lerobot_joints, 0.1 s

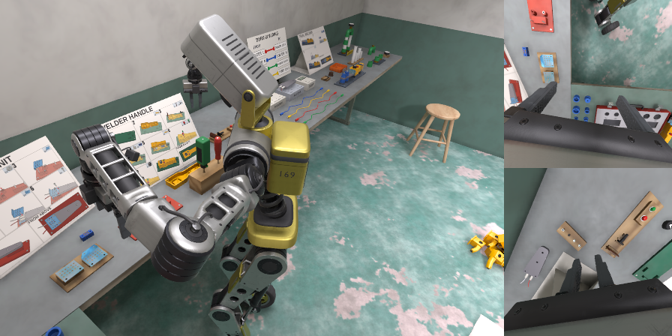R joints 83 88 -80 79 -90 94 63, 361 -580 174, -1 1 -100, -95 -32 0, 26. L joints 147 72 -122 115 -66 103 -89, 339 330 316, 0 0 -100, -77 64 0, 110. Torso joints 433. Base. Camera -3 846 883, 4 -80 -59, -99 -9 6
{"right_j1.pos": 83.3, "right_j2.pos": 87.8, "right_j3.pos": -79.9, "right_j4.pos": 79.2, "right_j5.pos": -90.3, "right_j6.pos": 93.7, "right_j7.pos": 63.0, "right_grip.pos": 24, "left_j1.pos": 146.7, "left_j2.pos": 72.1, "left_j3.pos": -122.5, "left_j4.pos": 115.4, "left_j5.pos": -66.0, "left_j6.pos": 103.2, "left_j7.pos": -88.6, "left_grip.pos": 100, "t1.pos": 433.1, "forward.pos": 0.0, "left.pos": 0.0, "turn_left.pos": 0.0}

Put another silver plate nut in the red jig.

{"right_j1.pos": 86.9, "right_j2.pos": 80.0, "right_j3.pos": -91.2, "right_j4.pos": 66.5, "right_j5.pos": -88.7, "right_j6.pos": 85.9, "right_j7.pos": 57.9, "right_grip.pos": 24, "left_j1.pos": 147.1, "left_j2.pos": 71.9, "left_j3.pos": -122.9, "left_j4.pos": 115.3, "left_j5.pos": -65.9, "left_j6.pos": 103.2, "left_j7.pos": -88.7, "left_grip.pos": 100, "t1.pos": 432.5, "forward.pos": 0.0, "left.pos": 0.0, "turn_left.pos": 0.0}
